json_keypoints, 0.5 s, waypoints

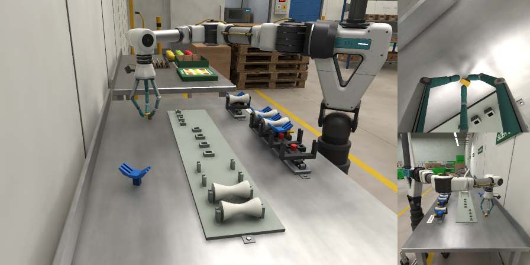R 273 -703 29, 0 0 -100, -89 45 0, 22, tips 0 -17 199, 16 9 199, -15 9 199. Base. Camera 1272 65 438, -82 -43 -37, -47 88 2
{"arm": {"points": [273.3, -702.7, 148.6, 292.1, -712.3, 28.5, 254.2, -693.1, 28.6], "thumb": [0.0, -17.0, 199.3], "index": [15.6, 9.1, 199.4], "middle": [-15.2, 9.3, 199.1]}, "base": [0.0, 0.0, 0.000]}

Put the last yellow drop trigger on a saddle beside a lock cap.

{"arm": {"points": [273.9, -701.7, 148.3, 282.7, -706.2, 28.3, 264.8, -697.1, 28.3], "thumb": [0.0, -9.7, 199.3], "index": [9.3, 5.4, 199.4], "middle": [-10.0, 5.9, 198.7]}, "base": [0.2, 0.9, 0.000]}
